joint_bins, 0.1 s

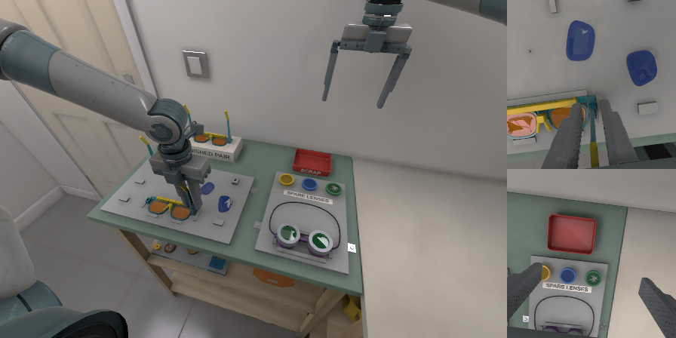R joints 114 10 -101 57 -67 97 -134, 722 -65 266, 0 0 -100, 0 -100 0, 128. L joints -48 130 34 135 95 -58 73, 432 297 41, 0 0 -100, 3 -100 0, 24. Torso joints 662. Base. Camera 135 26 520, 69 21 -69, 30 -96 0

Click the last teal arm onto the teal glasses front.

128 128 128 128 128 128 128 255 128 126 127 122 131 127 119 48 128 128 128 128
